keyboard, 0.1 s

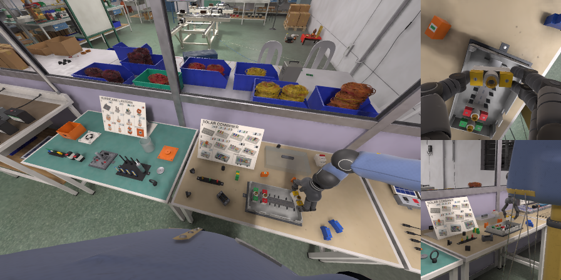R 478 802 252, 0 100 0, 6 0 -100, 69, tips 0 -46 176, 15 46 178, -15 46 178. Base. Camera 905, 0 77 64, 100 1 0

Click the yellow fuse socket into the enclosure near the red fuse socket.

> a26 f1 w5 e5 x15
